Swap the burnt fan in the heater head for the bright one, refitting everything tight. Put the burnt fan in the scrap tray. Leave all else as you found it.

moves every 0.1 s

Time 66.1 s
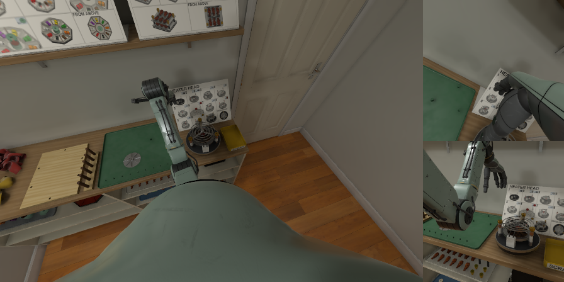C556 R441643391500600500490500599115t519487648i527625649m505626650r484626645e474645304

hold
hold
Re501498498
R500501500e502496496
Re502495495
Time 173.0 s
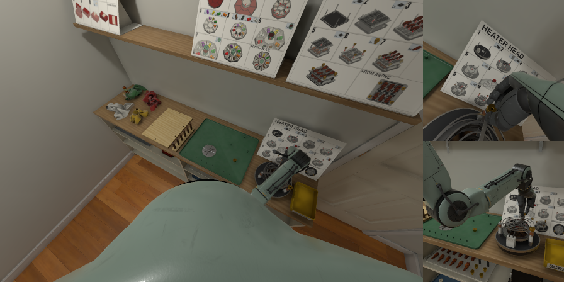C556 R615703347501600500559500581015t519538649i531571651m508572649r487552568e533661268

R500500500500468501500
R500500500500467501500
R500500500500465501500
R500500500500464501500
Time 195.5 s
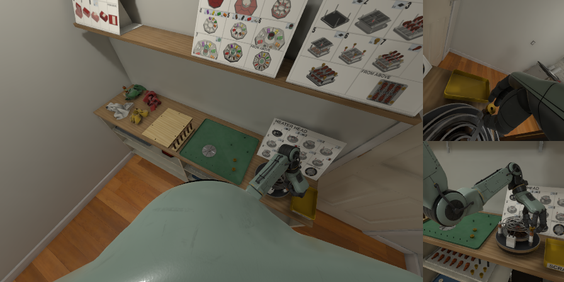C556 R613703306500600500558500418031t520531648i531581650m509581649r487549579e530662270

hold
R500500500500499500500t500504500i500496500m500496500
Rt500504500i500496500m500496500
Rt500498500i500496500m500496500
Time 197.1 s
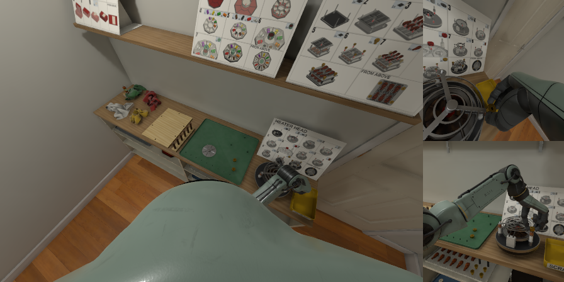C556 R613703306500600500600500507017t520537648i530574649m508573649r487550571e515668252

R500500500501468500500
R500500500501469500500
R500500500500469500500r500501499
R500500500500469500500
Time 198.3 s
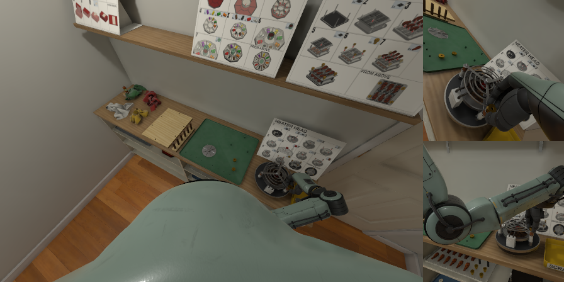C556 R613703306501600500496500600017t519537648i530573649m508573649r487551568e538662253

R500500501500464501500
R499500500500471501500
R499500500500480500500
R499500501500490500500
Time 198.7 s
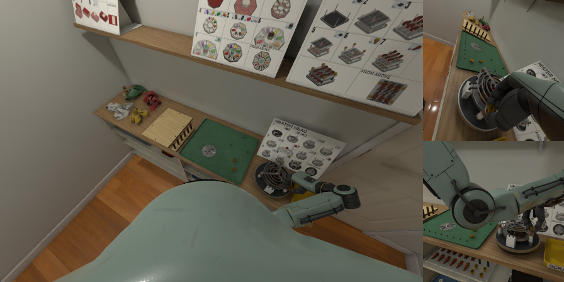C556 R613703306500600501453500588017t519537649i530573649m508573649r487551568e550656257

hold
hold
Rt501511497i500496499m500497499
R499500500499503500500t500504499i500498500m500499500
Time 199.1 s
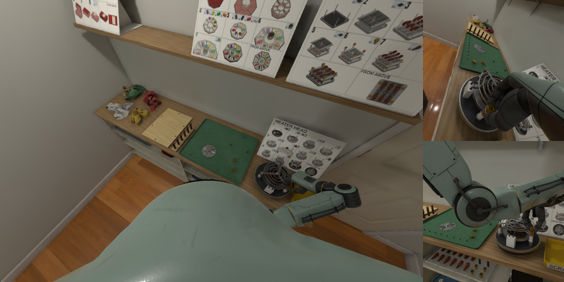C556 R613703306500600501450499587017t519537649i530573649m508573649r487551568e551656258

R499500500499511500500t500499500i500501500m500501500
R499501500500520500500
R499501500500530500500t500499500i500501500
R499500500500537500500i500502500m500501500
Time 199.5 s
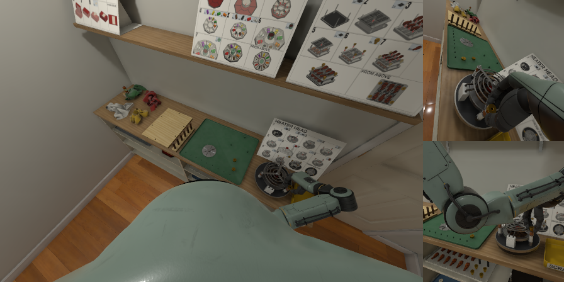C556 R613703306499600500477500597021t519535649i530574649m508574649r487551568e544660255

R500500500500539499500t501498500i500503500m500502500
R500500500500539499500t501496500i500505500m500506500r500499503
R500500500500539499500r500499506
R500499500501538499500t500498500i500503500r500499506
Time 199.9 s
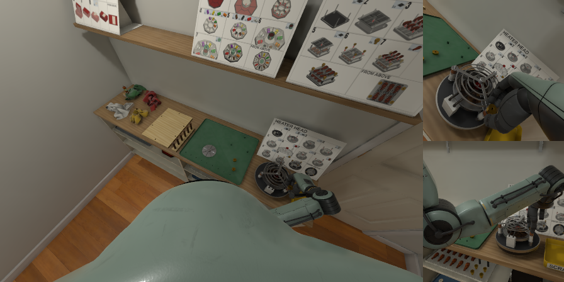C556 R613703306499600500534501594029t520531649i531579650m508580649r487550571e528666251

R500499500501536499500r500499507
R500500500500534499500r500499506
R500500500499533499500r500499505
R500500500500532499500i500501500r500499502
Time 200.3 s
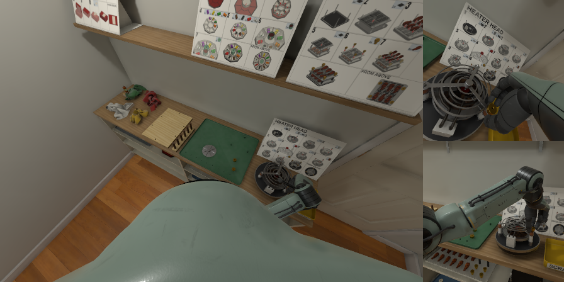C556 R613704306499600500577501564031t520531649i531580650m508581649r487549579e517668250

R500499500500531499500
R500499500499531499500
R500499500499531499500
R500500501500532499500
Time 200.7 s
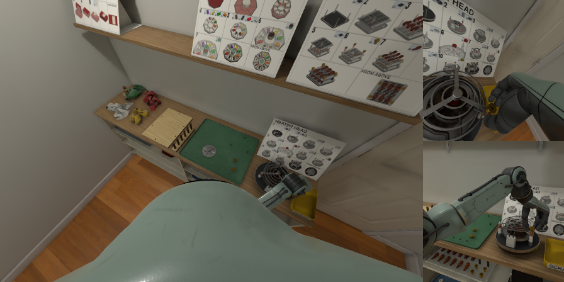C556 R613703306500600500598500522031t520531649i531581650m508581649r487548579e514669251

R501500501500533500500
R501500500499534500500t500501500
R500500500499536500500
R500499501499538500500
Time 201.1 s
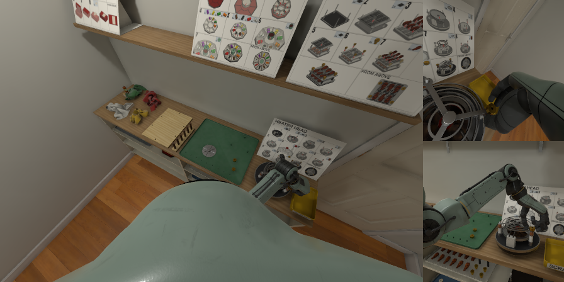C556 R613704306500600501595500470031t520531649i531581650m508581649r487548579e518667257

R500499501499539500500
R500499500499537500500
R501500500499531501500
R501500501500523501500
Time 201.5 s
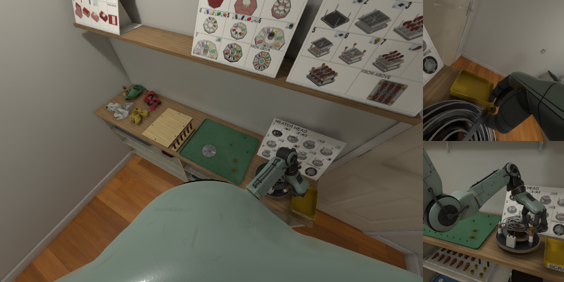C556 R613703306501600500566500425031t520532649i531581650m508581649r487548579e527663268

R500499500500512501500
hold
hold
hold
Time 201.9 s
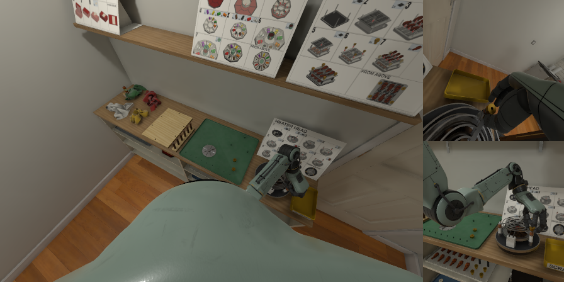C556 R613703306500600500558500418031t520532649i531581650m508581649r487548579e530662270

Rt500503500i500499500m500498500
Rt500505500i500496500m500496500
Rt500505500
Rt500505500i500496500m500496500
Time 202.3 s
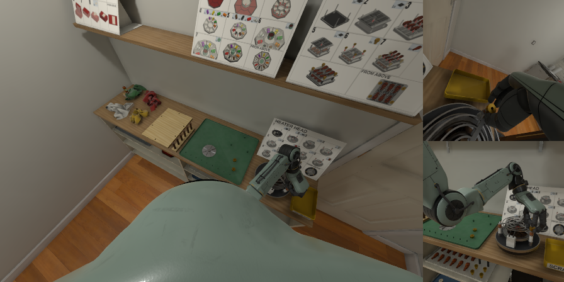C556 R613703306500600500558500419023t520535649i531578650m508577649r487548579e530662270

R500500500500499500500t499500500i500496501m500496501
R500500500i500496500m500496500
Ri500495500m500495500
R500500500500498500500t500502499i500498499m500499499
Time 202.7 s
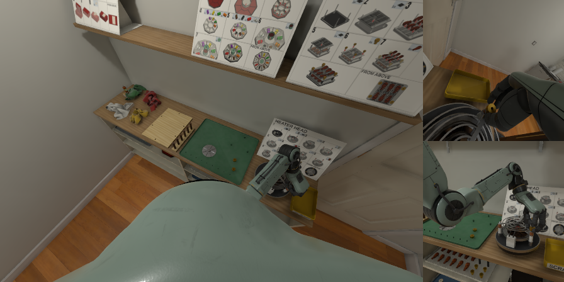C556 R613703306500600500559500419020t519535649i531575650m508573650r487548579e530662270

R499500500500490500500t501507498i500496499m500498499r500500499
R499500500500480500500t501513497i499495498m500496498r500500497
R499500500500470500500t501515496i499493498m500494497r500500496
R500500500500464499500
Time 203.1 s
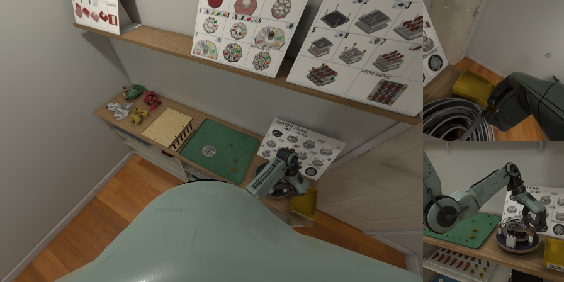C556 R613703306499600500579500439016t520538648i531573650m508573649r487549577e525665264

R500499500501462499500t500512497i499493498m499494498r500500497
R500499500501462500500r500500497
R500500500500463500500r500500497
R500500500501465499500r500501497
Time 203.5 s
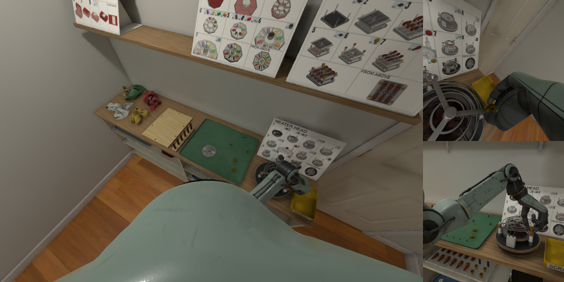C556 R613703306499600499600501492015t520538648i531573650m507572649r487549573e516668254

R500500500501467499500r500501497
R500500500501469500500
R500500500501469500500r500501497
R500500500500469500500
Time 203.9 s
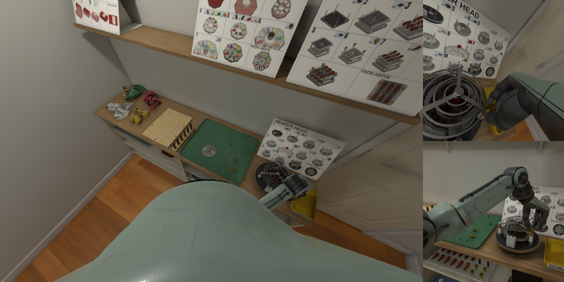C556 R613703306500600500592500540015t520538648i531572650m507572650r487550569e514669250

R500500500500470500500
R500500500500469500500r499502499
R500500500501468500500
R500500500500467500500
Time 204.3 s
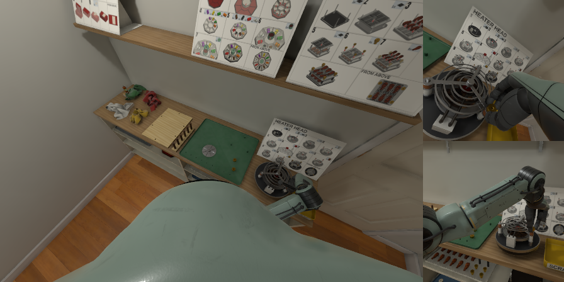C556 R613703306500600500563500578015t520538648i531572650m507572650r486552567e520668250

R500500501500465500500
R500500501500464501500
R500500501500462501500
R500500501500461501500t499513496
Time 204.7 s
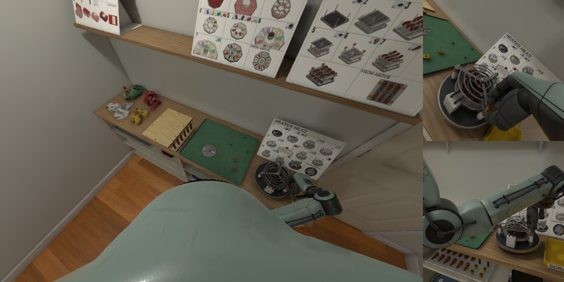C556 R613703306501600500513500599015t520538649i531572650m507572649r486552567e533664252

R500500501500461501500
R500500501500463501500
R500500501499469501500
R499500501499478500500
